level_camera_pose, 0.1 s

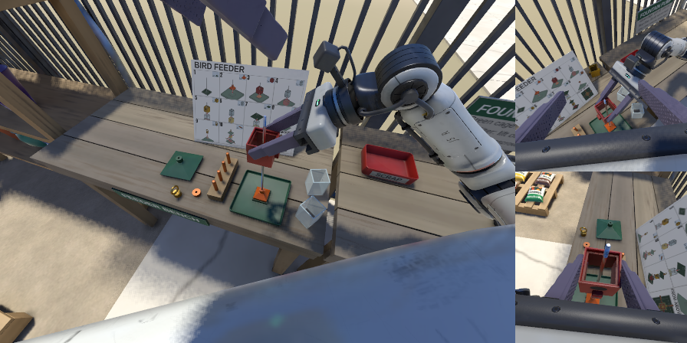R 6 287 292, -71 67 23, 30 0 95, 59. L -34 60 244, 58 61 53, 67 0 -74, 128. Base. Head -12 54. Camera 542, 0 81 59, 100 0 0
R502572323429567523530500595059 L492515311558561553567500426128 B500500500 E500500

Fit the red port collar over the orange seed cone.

R502584323429567523530500595049
